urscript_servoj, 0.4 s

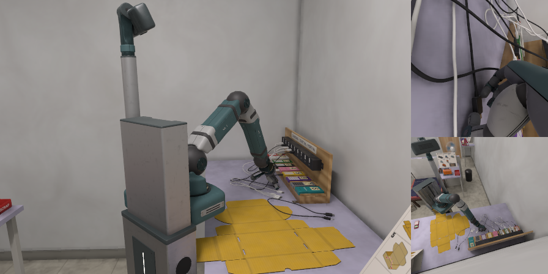R joints -4 50 102 -19 -45, 690 29 -1, 32 -40 -86, 79 62 0, 17, tips 17 24 106, 17 69 107, 7 43 74. Torso joints 590. Base. Camera -574 -739 580, 68 71 -20, 72 -70 -3
servoj([-0.0673, 0.8780, 1.7778, -0.3322, -0.7819])
rq_move(210)
set_thumb([0.017, 0.024, 0.106])
set_index([0.017, 0.069, 0.107])
set_middle([0.007, 0.043, 0.074])
set_torso([0.590])
set_base([0.000, 0.000, 0.0000])

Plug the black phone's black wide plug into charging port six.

servoj([-0.0662, 0.8764, 1.7795, -0.3318, -0.7843])
rq_move(230)
set_thumb([0.017, 0.029, 0.106])
set_index([0.018, 0.063, 0.107])
set_base([0.000, 0.000, -0.0002])
